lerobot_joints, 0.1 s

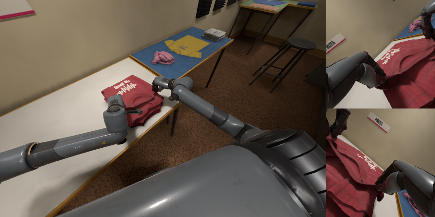R joints 9 41 -24 112 43 -34 -1, 608 -148 105, 39 29 -87, 71 51 49, 0, tips 16 40 124, 24 51 125, 6 50 126, -13 48 121. L joints 51 53 -83 127 -2 -86 101, 523 65 130, 36 3 -93, -93 -9 -36, 0, tips 16 -38 124, 24 -50 125, 6 -51 125, -13 -47 121. Torso joints 685. Base. Head -20 55. Camera 118 -25 609, 54 -20 -82, -34 -94 0
{"right_j1.pos": 9.2, "right_j2.pos": 40.9, "right_j3.pos": -23.8, "right_j4.pos": 112.3, "right_j5.pos": 43.0, "right_j6.pos": -33.6, "right_j7.pos": -1.1, "right_grip.pos": 0, "right_thumb_x.pos": 15.7, "right_thumb_y.pos": 40.1, "right_thumb_z.pos": 124.2, "right_index_x.pos": 23.8, "right_index_y.pos": 50.7, "right_index_z.pos": 125.0, "right_middle_x.pos": 5.6, "right_middle_y.pos": 50.4, "right_middle_z.pos": 125.8, "right_ring_x.pos": -12.6, "right_ring_y.pos": 47.5, "right_ring_z.pos": 121.3, "left_j1.pos": 50.7, "left_j2.pos": 52.7, "left_j3.pos": -82.7, "left_j4.pos": 127.0, "left_j5.pos": -2.4, "left_j6.pos": -86.4, "left_j7.pos": 101.4, "left_grip.pos": 0, "left_thumb_x.pos": 16.0, "left_thumb_y.pos": -37.8, "left_thumb_z.pos": 123.9, "left_index_x.pos": 23.7, "left_index_y.pos": -49.7, "left_index_z.pos": 124.7, "left_middle_x.pos": 5.6, "left_middle_y.pos": -50.7, "left_middle_z.pos": 124.9, "left_ring_x.pos": -12.6, "left_ring_y.pos": -47.5, "left_ring_z.pos": 121.3, "t1.pos": 685.0, "forward.pos": 0.0, "left.pos": 0.0, "turn_left.pos": 0.0, "pan.pos": -20.1, "tilt.pos": 55.0}

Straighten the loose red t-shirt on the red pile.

{"right_j1.pos": 9.9, "right_j2.pos": 41.5, "right_j3.pos": -23.5, "right_j4.pos": 113.3, "right_j5.pos": 43.0, "right_j6.pos": -36.0, "right_j7.pos": 0.2, "right_grip.pos": 0, "right_thumb_x.pos": 21.8, "right_thumb_y.pos": 76.0, "right_thumb_z.pos": 105.3, "right_index_x.pos": 21.9, "right_index_y.pos": 29.2, "right_index_z.pos": 114.3, "right_middle_x.pos": 5.6, "right_middle_y.pos": 37.4, "right_middle_z.pos": 118.2, "right_ring_x.pos": -13.1, "right_ring_y.pos": 48.1, "right_ring_z.pos": 121.1, "left_j1.pos": 50.9, "left_j2.pos": 52.6, "left_j3.pos": -82.5, "left_j4.pos": 127.4, "left_j5.pos": -2.1, "left_j6.pos": -86.9, "left_j7.pos": 101.2, "left_grip.pos": 0, "left_thumb_x.pos": 22.0, "left_thumb_y.pos": -71.9, "left_thumb_z.pos": 107.3, "left_index_x.pos": 21.6, "left_index_y.pos": -28.7, "left_index_z.pos": 114.3, "left_middle_x.pos": 5.6, "left_middle_y.pos": -40.2, "left_middle_z.pos": 119.5, "left_ring_x.pos": -12.1, "left_ring_y.pos": -47.4, "left_ring_z.pos": 121.3, "t1.pos": 685.1, "forward.pos": 0.0, "left.pos": 0.0, "turn_left.pos": 0.0, "pan.pos": -20.2, "tilt.pos": 55.0}
